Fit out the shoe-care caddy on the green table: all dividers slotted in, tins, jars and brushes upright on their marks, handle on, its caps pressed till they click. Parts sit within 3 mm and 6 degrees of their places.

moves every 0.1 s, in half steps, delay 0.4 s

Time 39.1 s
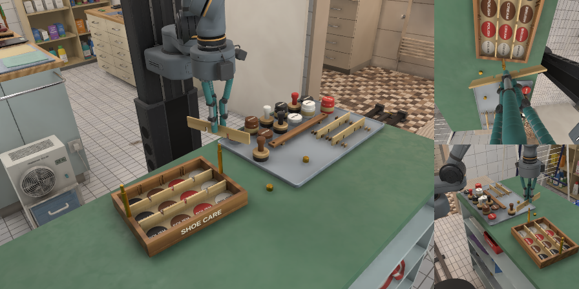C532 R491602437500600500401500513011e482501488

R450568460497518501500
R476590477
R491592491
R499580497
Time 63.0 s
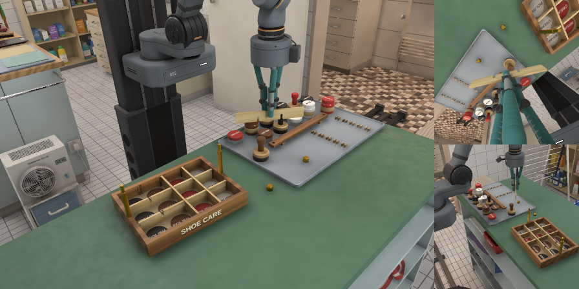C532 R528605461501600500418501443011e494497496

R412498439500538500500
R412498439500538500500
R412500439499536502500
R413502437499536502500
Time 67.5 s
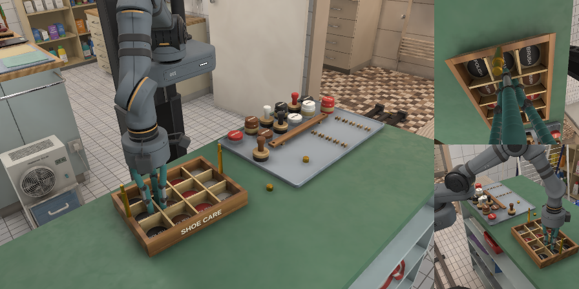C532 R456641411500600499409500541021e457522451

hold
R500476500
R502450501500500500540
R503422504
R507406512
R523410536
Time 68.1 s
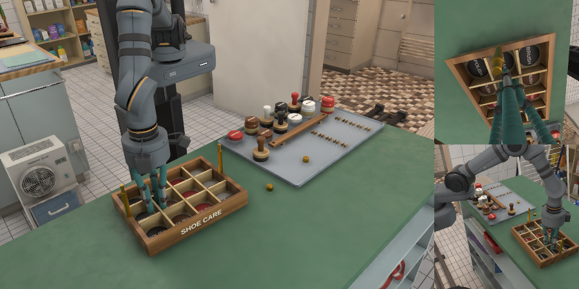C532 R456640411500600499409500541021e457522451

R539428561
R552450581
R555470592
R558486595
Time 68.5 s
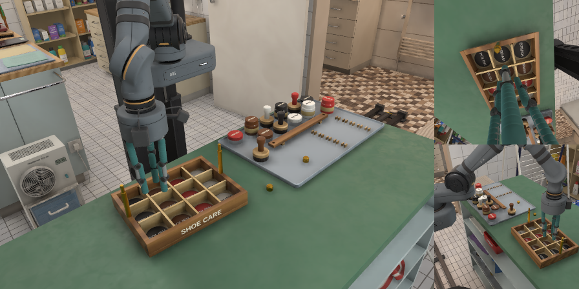C532 R458620414500600498409501541045e458509462

R560496596504500500500
R560502596
R558504595
R558506595
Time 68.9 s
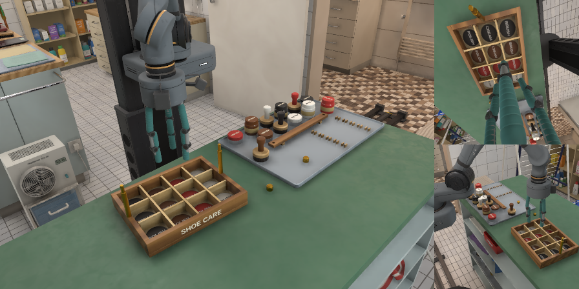C532 R470612433500600497409501541061e466499478

R558506595
R558504595
R557504592
R551508583
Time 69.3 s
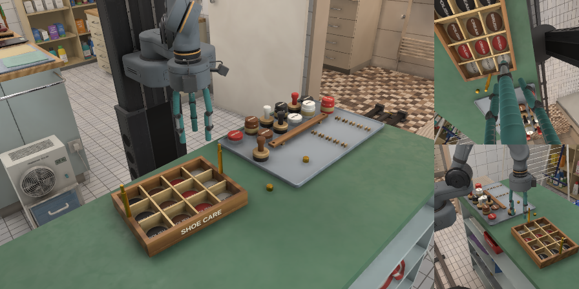C532 R481613451500600498409501541061e472495489

R545512571e544502546
R543518568503500499500e554506549
R547532576e559514544
R545546576502500501500e558522526
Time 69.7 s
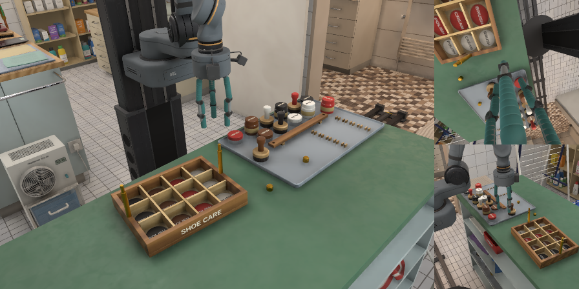C532 R494614472500600498409500541061e480492503

R534560554e553532497
R519564529e541540480
R507552512e525536476
R501532503e511524481
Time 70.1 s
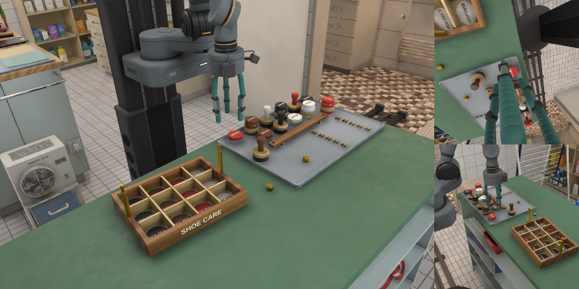C532 R505621490500600500409500541061e494495515

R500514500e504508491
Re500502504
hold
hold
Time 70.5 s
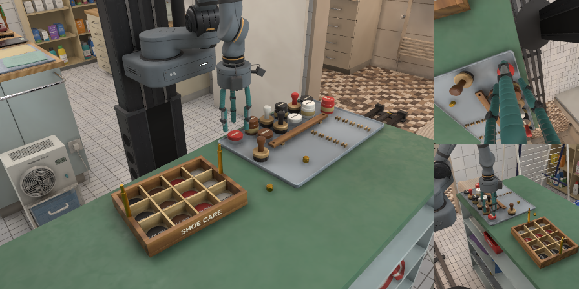C532 R508632494500600500409500541061e500502511

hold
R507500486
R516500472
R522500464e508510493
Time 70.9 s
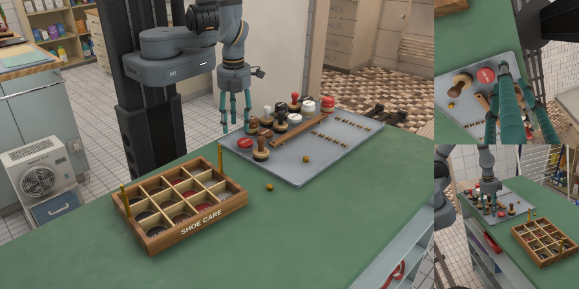C532 R508633494500600500409500541061e500503510

R524500460
R518500469
R513500478
R505500489
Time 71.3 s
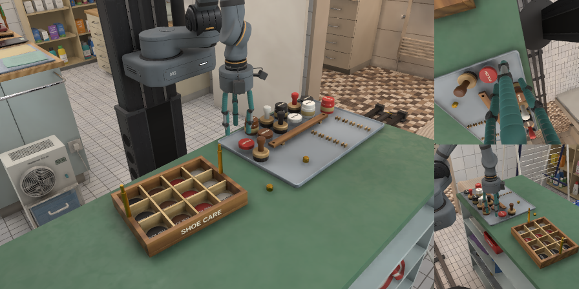C532 R510633490500600500409500541061e501504509

hold
hold
R500500500
hold
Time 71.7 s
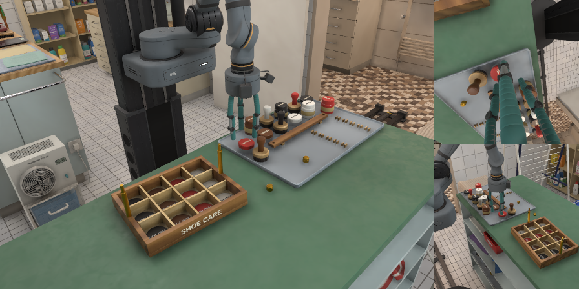C532 R513633484500600500409500541061e503506507

hold
R503500495500488500500
R507500490500476500500
R509500486500472500500
R506500487500472500500
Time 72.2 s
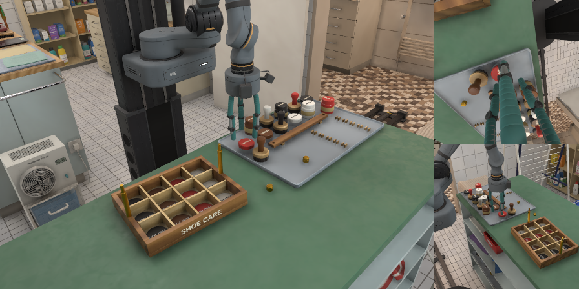C532 R513633484500600500409500541061e503506506

R506500487500472500500
R507500490500476500500
R504500493500486500500
hold
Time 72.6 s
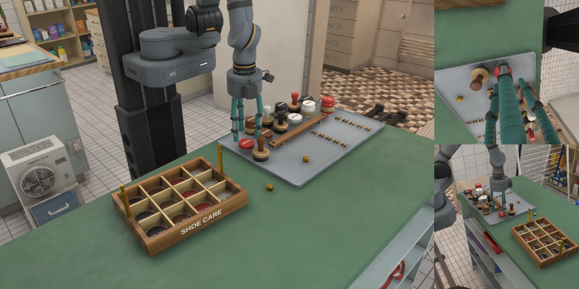C532 R515633482500600500403500525061e504506505

hold
hold
hold
R500512500
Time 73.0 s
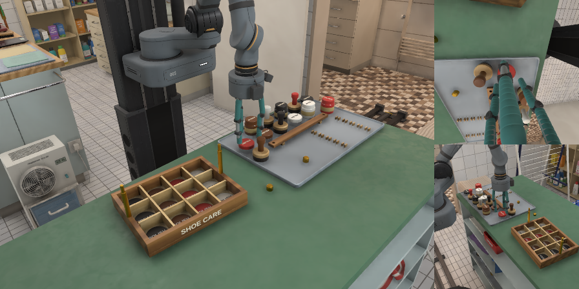C532 R516633480499600500401499511061e504507504

R499522502
R500522500
R500518500500500500486
R500510500
R500504500
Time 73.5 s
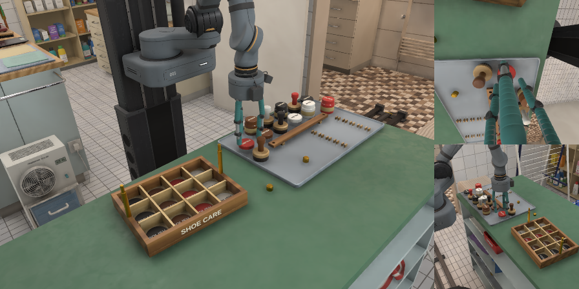C532 R516635480500600500401500511061e505507503

hold
hold
hold
hold
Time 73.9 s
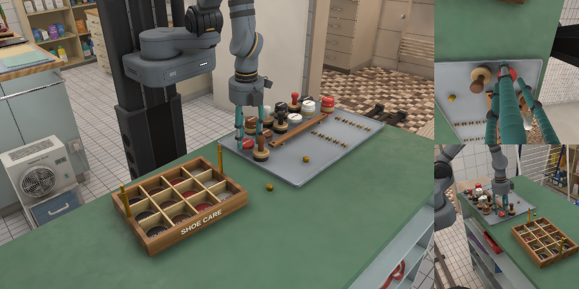C532 R516638480500600500401500511050e506510500

R500480500500500500504
R500456500
R500428500
R498410499
R495402488500500500500
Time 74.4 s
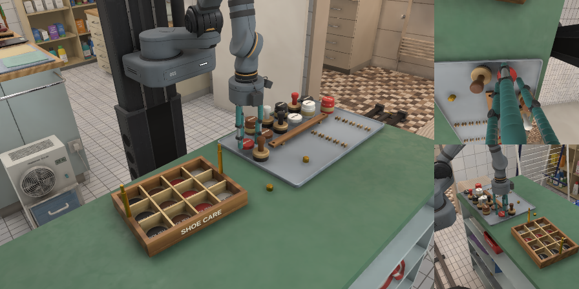C532 R516638480499600500401499511050e506510500

R488406470
R477424447503496499500
R468442424503492499500
R462460410500492500500
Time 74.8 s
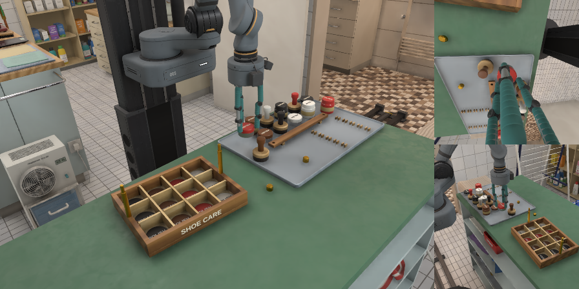C532 R515621480500600500401500511049e501501510

R457472406500492500500
R457482406500490500500
R458490404498490499500
R456494403498492499500
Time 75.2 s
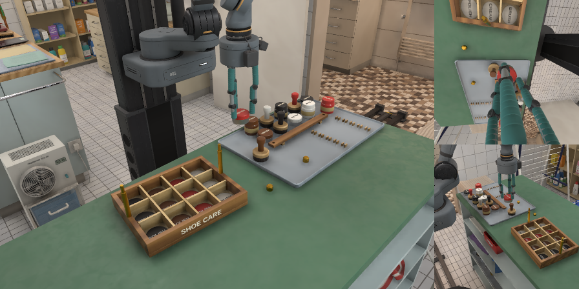C532 R509604464500600500400500507049e492496509

R456496403498492499500
R456502403498490499500
R457510406497490501500
R460522409498492499500
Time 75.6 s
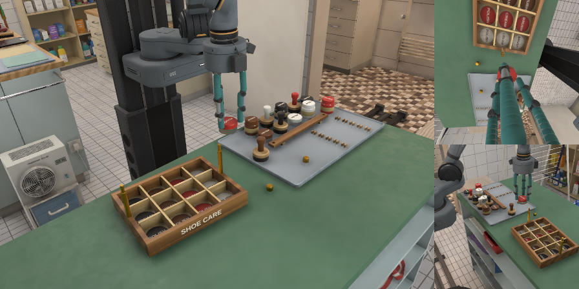C532 R499601443500600501400500500049e487500493

R462536415498492499500
R468558429
R478578449496498500500
R492582476
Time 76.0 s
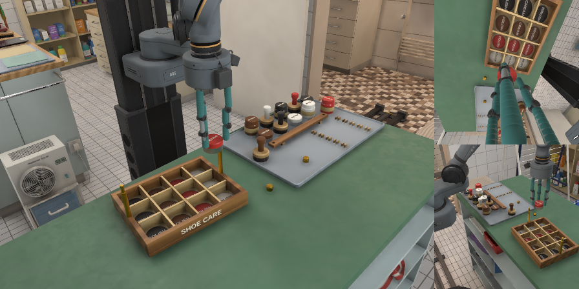C532 R490604423500600501400500493049e481507476

R498574495
R501554503498500499500
R501534503
hold
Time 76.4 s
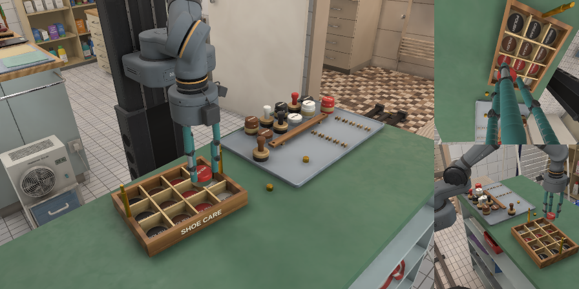C532 R485617411500600501401500490049e479516464

R502504501
hold
hold
hold
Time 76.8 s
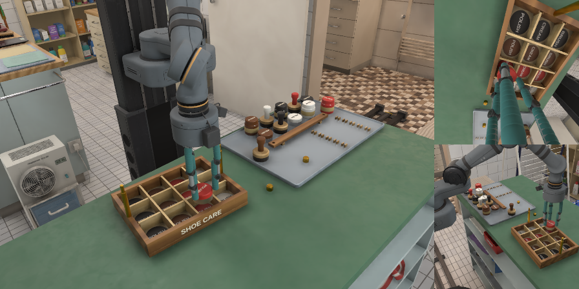C532 R485628411500600500401500490049e479522461

hold
R499512502
R499526502501500503500
R500532500
R503528499
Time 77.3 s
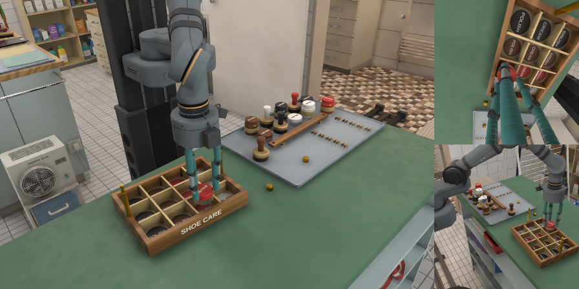C532 R485628411500600500401500490049e479522461

R500522500
R500514500
R500506500
hold
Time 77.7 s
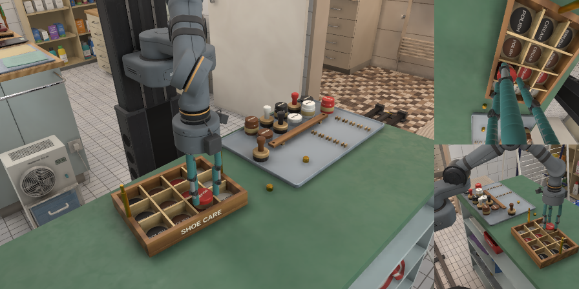C532 R485633411499600501401499490049e480525458

hold
R500500500500500500518
hold
hold
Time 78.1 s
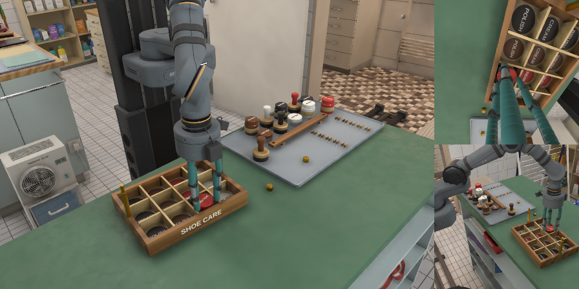C532 R485636411499600500401499490049e480526458

hold
hold
hold
hold
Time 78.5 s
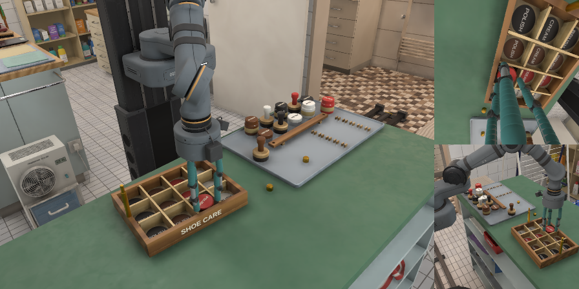C532 R485636411499600500401499490057e480526458

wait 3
R500476500e502492510
R499450502500500500494
R501420503
R505402509
R518404527
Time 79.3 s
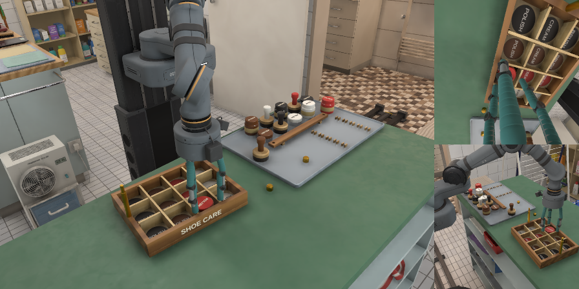C532 R485636411499600500401499490067e480526458

R535420552
R552444576
R558468591
R561488594
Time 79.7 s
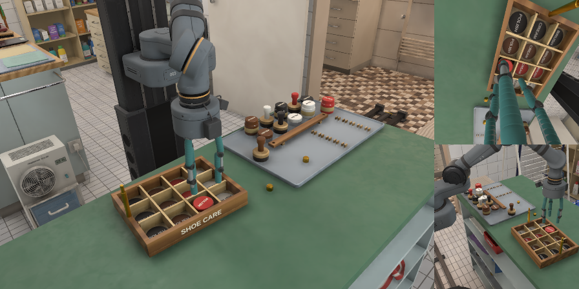C532 R485620412499600500401499490062e480518464

R561498594
R563504595
R562508597
R562510597
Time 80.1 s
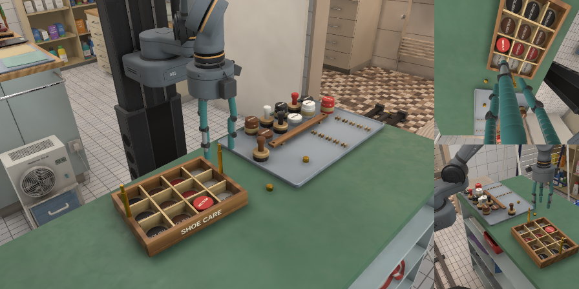C532 R497606430499600499401499490061e487505483

R561508594
R561508594
R561508594
R561510594
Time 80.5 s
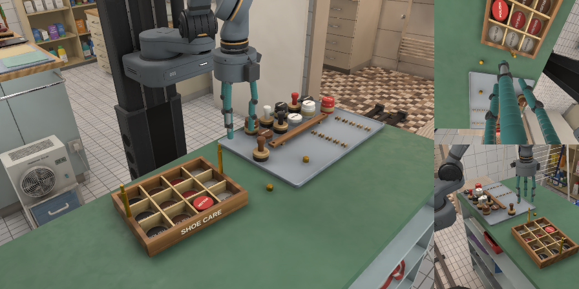C532 R509607448499600499401499490061e493501495

R561510594
R562508592
R562508592
R561510594
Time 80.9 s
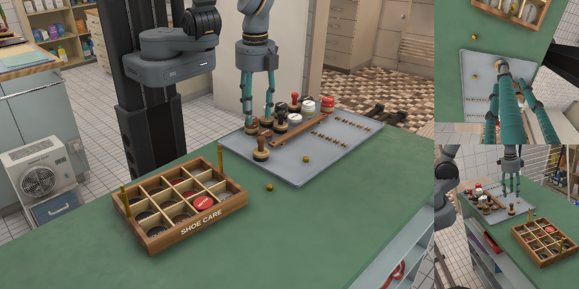C532 R524609472499600499401499490061e502498513

R561510594
R561508594501500498500e530508561
R561508594
R561508594
